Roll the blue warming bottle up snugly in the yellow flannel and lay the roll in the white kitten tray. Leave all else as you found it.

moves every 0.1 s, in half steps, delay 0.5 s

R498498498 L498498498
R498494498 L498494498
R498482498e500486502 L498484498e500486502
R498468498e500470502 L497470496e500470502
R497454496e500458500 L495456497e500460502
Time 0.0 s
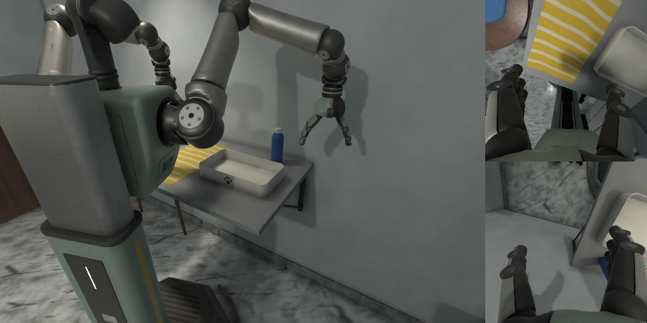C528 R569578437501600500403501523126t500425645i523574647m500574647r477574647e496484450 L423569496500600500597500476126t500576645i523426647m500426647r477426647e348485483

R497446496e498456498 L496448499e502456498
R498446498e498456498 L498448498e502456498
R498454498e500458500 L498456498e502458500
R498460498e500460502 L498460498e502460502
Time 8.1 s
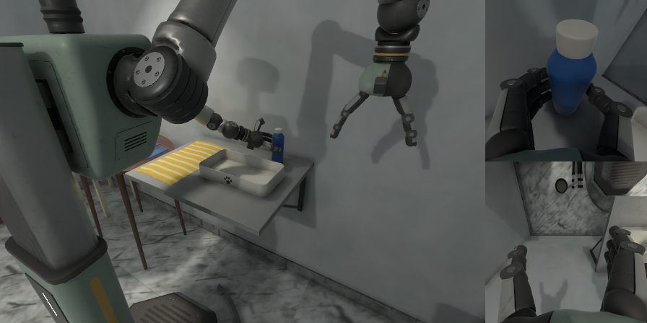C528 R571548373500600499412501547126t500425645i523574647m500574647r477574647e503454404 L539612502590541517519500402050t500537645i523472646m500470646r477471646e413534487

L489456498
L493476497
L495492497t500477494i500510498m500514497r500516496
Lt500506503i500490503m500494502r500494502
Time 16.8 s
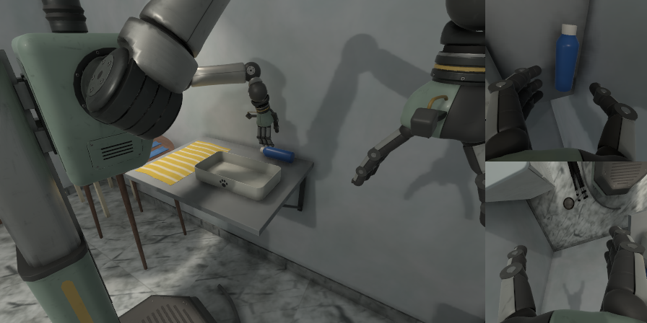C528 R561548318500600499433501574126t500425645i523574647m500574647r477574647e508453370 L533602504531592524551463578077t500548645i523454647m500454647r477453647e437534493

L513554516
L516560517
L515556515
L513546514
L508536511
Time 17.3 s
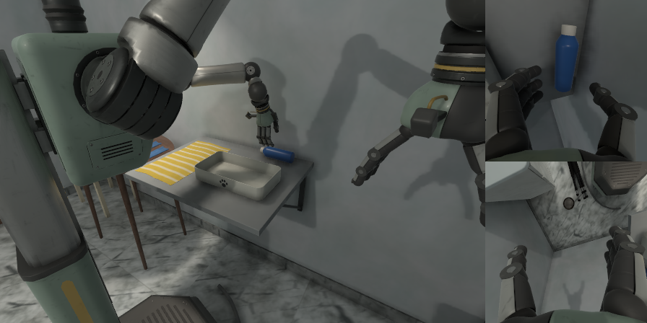C528 R561548318500600499433501574126t500425645i523574647m500574647r477574647e508453370 L534604504531592524551463578077t500548645i523454647m500454647r477453647e438535492

L506530509
L507524507
L505522505
L500512502
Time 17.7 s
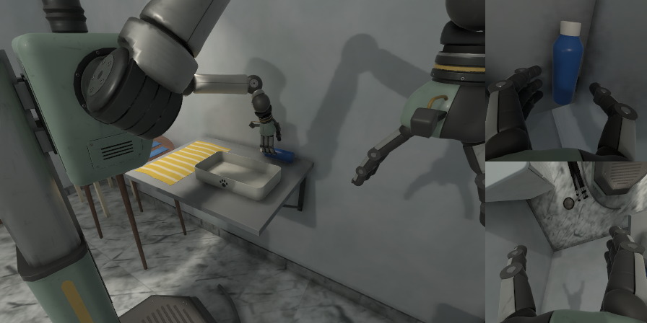C528 R562548318500600499433501574126t500425645i523574647m500574647r477574647e508453370 L538617508531592524551463578077t500548645i523454647m500454647r477453647e442539487

hold
hold
L496498499
hold
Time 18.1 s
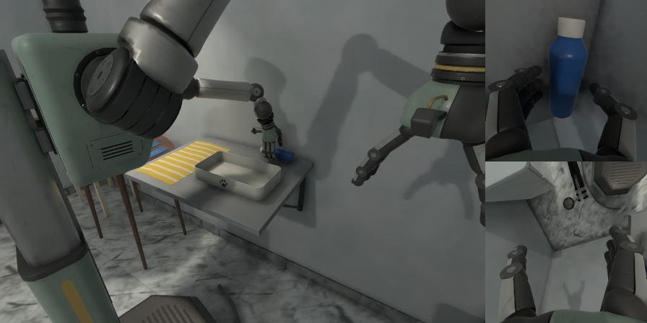C528 R561548318500600499433501574126t500425645i523574647m500574647r477574647e508453370 L540623510531592523551463578077t500548645i523454647m500454647r477453647e444541483

Lt500496500i500503500m500503500r500504500
L496500501t500493500i500507500m500507500r500507500
L496502501t500489500i500510500m500510500r500510500
L496502501t500488500i500511500m500511500r500511500
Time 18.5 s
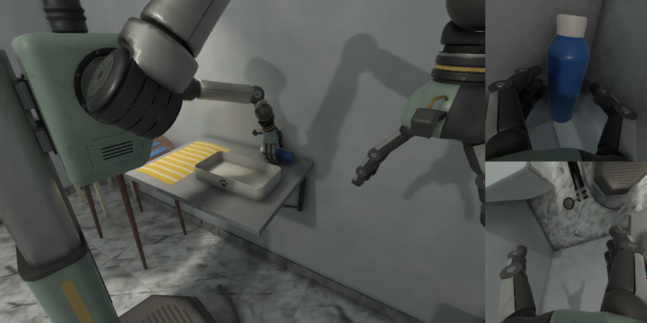C528 R561548318500600499433501574126t500425645i523574647m500574647r477574647e508453370 L541625510531592524550463578077t500548645i523454647m500454647r477453647e445542482

L496502501t500489500i500511500m500512500r500512500
L496502501t500489500i500511500m500512500r500511500
Lt500494499i500502499m500502499r500502499
L496500501t500484496i500505498m500505498r500505498
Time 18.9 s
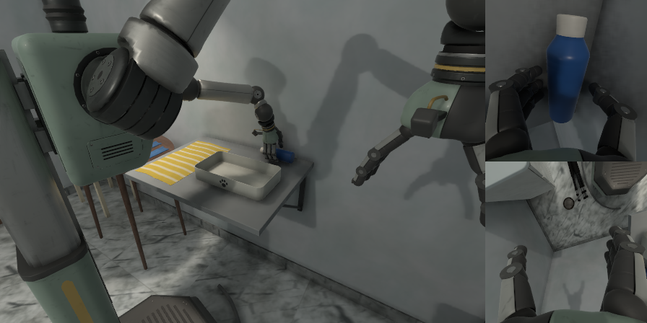C528 R562548318500600499433501574126t500425645i523574647m500574647r477574647e508453370 L541625510531592524550463578069t500544645i523458647m500458647r477458647e446542481

Lt500474492i500509497m500510497r500510497
Lt500474492i500511498m500512498r500512498
L493492497t500474492i500514497m500514497r500515497
L488478492
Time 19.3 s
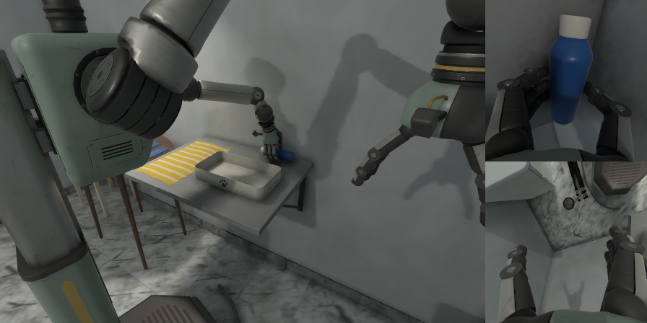C528 R561548318500600499433501574126t500425645i523574647m500574647r477574647e508453370 L541626510531592523551463578052t500536645i523467647m500467647r477467647e446542481

L487460486m500515497
L486444482
L484434479
L479428477
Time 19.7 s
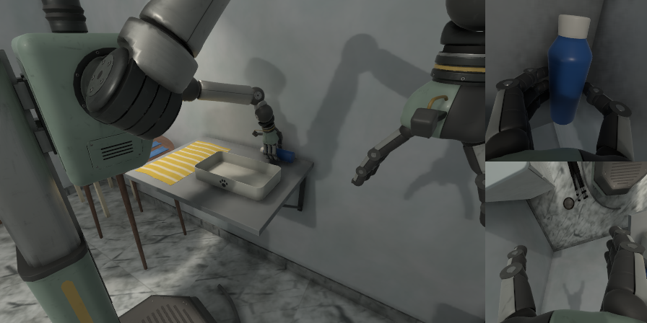C528 R562548318500600499433501574126t500425645i523574647m500574647r477574647e508453370 L541626510531592524551463578050t500534644i523467646m500467646r477467646e446542481

L481428475
L481432475498500500500
L484440481
L487456484
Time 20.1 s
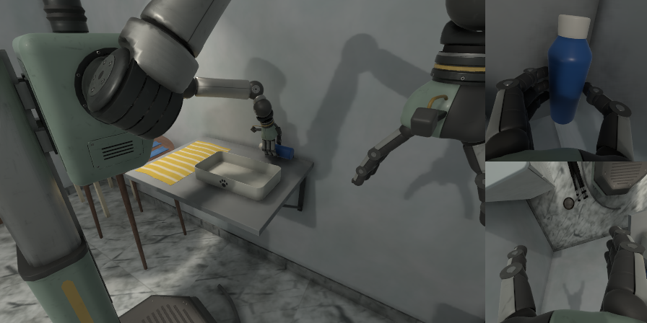C528 R561548318500600499433501574126t500425645i523574647m500574647r477574647e508453370 L538616507532592524550462578050t500534644i523467646m500467646r477467646e441539487

L490470492
hold
L496494499
hold
